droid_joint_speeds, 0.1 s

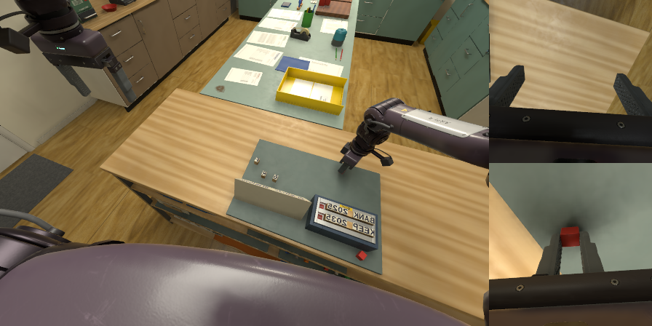R joints 88 33 -119 61 -62 13 66, 586 -303 37, 0 0 -100, -82 57 0, 21. L joints -9 140 12 101 -76 47 117, 433 398 397, 0 0 -100, 0 100 0, 110. Torso joints 823. Base. Camera 126 14 661, 54 10 -83, 19 -98 0

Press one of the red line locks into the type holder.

[0.01, 0.02, 0.00, 0.03, -0.01, -0.01, 0.01, 0.89, 0.00, 0.00, 0.00, 0.00, 0.00, 0.00, 0.00, 0.00, 0.000, 0.000, 0.000, 0.00]
